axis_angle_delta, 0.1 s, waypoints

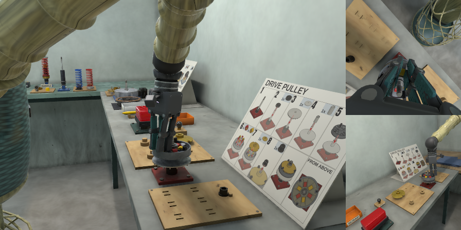R 499 -233 911, -10 2 -99, -24 97 4, 13. Camera 122 -948 1186, 49 84 -23, 87 -50 0

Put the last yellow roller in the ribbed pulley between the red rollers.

position: -0.1 0.1 -0.1; rotation: -0.94 -0.33 -0.07 2.9; gripper: 0.8
